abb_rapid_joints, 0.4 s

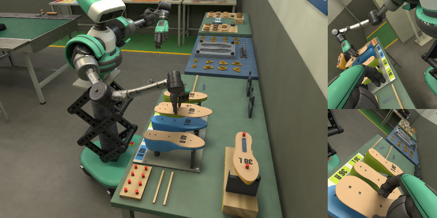R joints 69 48 -32 65 96 -106 -76, 540 -339 188, 1 3 -100, 0 100 3, 41, tips 14 19 124, 24 74 125, 7 77 125, -10 43 56, -22 42 51. L joints 93 70 -57 125 124 -80 -28, 344 142 303, 1 -1 -100, -3 100 -1, 58, tips 15 -10 124, 24 -83 125, 6 -83 126, -10 -40 66, -21 -39 59. Torso joints 234. Base. Camera 712 -1235 802, -21 80 -56, 97 23 -3
T_ROB_R: MoveAbsJ [69.2,48.1,-32.1,65.3,96.3,-106.2,-75.8], vmax, fine, tool0;
T_ROB_R: g_MoveTo 41.5;
T_ROB_R: Set_thumb [13.7,18.7,124.2];
T_ROB_R: Set_index [23.9,73.8,125.2];
T_ROB_R: Set_middle [7.5,76.6,125.4];
T_ROB_R: Set_ring [-10.1,42.9,56.2];
T_ROB_R: Set_little [-22.1,41.9,51.2];
T_ROB_L: MoveAbsJ [92.7,70.1,-56.8,125.4,123.6,-80.3,-28.0], vmax, fine, tool0;
T_ROB_L: g_MoveTo 58.0;
T_ROB_L: Set_thumb [15.3,-10.2,124.3];
T_ROB_L: Set_index [23.6,-83.4,125.4];
T_ROB_L: Set_middle [6.1,-83.0,125.5];
T_ROB_L: Set_ring [-9.7,-40.5,66.3];
T_ROB_L: Set_little [-21.5,-39.4,59.4];
Set_torso [233.9];
Set_base [0.0,0.0,0.0];

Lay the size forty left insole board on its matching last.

T_ROB_R: MoveAbsJ [65.8,50.2,-31.1,68.1,96.7,-104.4,-75.7], vmax, fine, tool0;
T_ROB_R: g_MoveTo 26.9;
T_ROB_R: Set_thumb [16.9,45.9,116.2];
T_ROB_R: Set_index [22.8,61.9,122.3];
T_ROB_R: Set_middle [6.3,61.7,120.4];
T_ROB_R: Set_ring [-10.2,43.1,56.3];
T_ROB_R: Set_little [-21.8,41.9,51.2];
T_ROB_L: MoveAbsJ [92.7,70.0,-56.8,125.5,123.6,-80.3,-27.9], vmax, fine, tool0;
T_ROB_L: g_MoveTo 57.5;
T_ROB_L: Set_thumb [15.3,-9.9,124.3];
T_ROB_L: Set_index [23.6,-83.2,125.4];
T_ROB_L: Set_middle [6.0,-82.8,125.5];
T_ROB_L: Set_ring [-9.7,-40.5,66.4];
T_ROB_L: Set_little [-21.3,-38.7,58.9];
Set_base [0.0,-0.1,0.0];
